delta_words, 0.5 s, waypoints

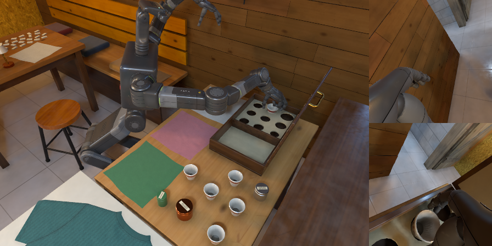R 450 839 1054, 0 100 -1, 99 0 -14, 72, tips 15 3 125, 24 91 125, 7 90 125, -10 41 66, -21 39 60. L 131 549 1479, 0 100 0, -100 0 -6, 96, tips 15 12 123, 21 -106 124, 4 -106 125, -13 -107 122, -28 -104 102. Base. Camera 899, -2 67 75, 100 2 0

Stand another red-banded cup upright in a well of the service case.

R left 5 up 72 near 7 tipaway 0t500499500i500500499m500500500r500500499l500500500 L right 0 B500500500
